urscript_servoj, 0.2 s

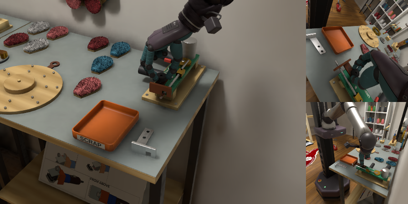R joints 4 70 -25 48 -139 -100 23, 598 -81 79, 0 0 -100, -65 76 0, 18, tips 15 30 124, 24 62 124, 6 64 125, -10 43 55, -22 42 51. Torso joints 713. Base. Camera 24 -483 519, 64 48 -60, 62 -79 4
servoj([0.0752, 1.2221, -0.4434, 0.8349, -2.4220, -1.7497, 0.3968])
rq_move(208)
set_thumb([0.015, 0.030, 0.124])
set_index([0.024, 0.062, 0.124])
set_middle([0.006, 0.064, 0.125])
set_ring([-0.010, 0.043, 0.055])
set_little([-0.022, 0.042, 0.051])
set_torso([0.713])
set_base([0.000, 0.000, 0.0000])

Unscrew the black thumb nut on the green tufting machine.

servoj([0.0217, 1.2811, -0.4657, 0.7090, -2.5952, -1.8641, 0.1000])
rq_move(247)
set_thumb([0.013, 0.046, 0.119])
set_index([0.023, 0.057, 0.123])
set_middle([0.006, 0.056, 0.121])
set_ring([-0.010, 0.044, 0.055])
set_little([-0.021, 0.041, 0.051])
set_base([0.000, 0.000, 0.0001])
